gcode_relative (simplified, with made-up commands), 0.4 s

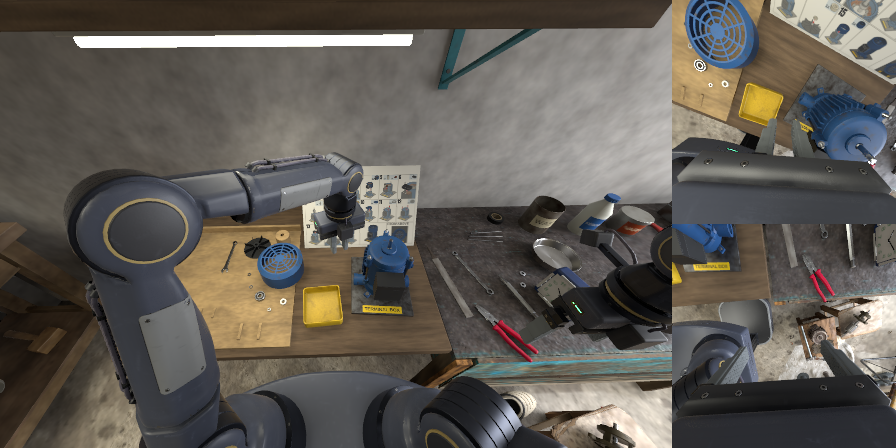R 173 -380 1172, 0 0 -100, 0 -100 0, 104. L 429 -23 1093, 0 0 -100, 35 -94 0, 21. Base. Camera 51 -4 1575, 69 -2 -73, -3 -100 0

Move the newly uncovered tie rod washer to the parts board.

T1 G91 G1 X-0.1 Y-0.5 Z-0.1
T2 G91 G1 X-13.3 Y-70.8 Z-5.3 A-0.1 B0.2 C4.7 S21.0
